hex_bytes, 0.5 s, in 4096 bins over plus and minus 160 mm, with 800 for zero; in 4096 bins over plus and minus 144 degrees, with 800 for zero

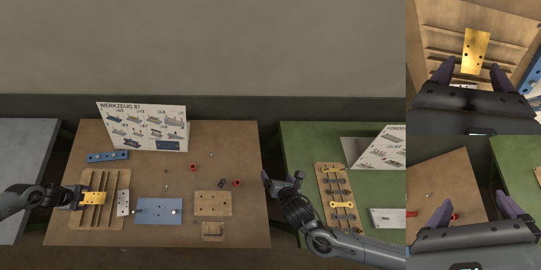R 302 715 96, 10 78 62, 99 0 -15, 94. L -554 856 12, 0 100 0, 0 0 100, 76. Base. Head 0 69. Camera 950, 0 93 36, 100 0 0

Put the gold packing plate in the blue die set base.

8008008008008008000007F97FC8CE800800800310800800800800800
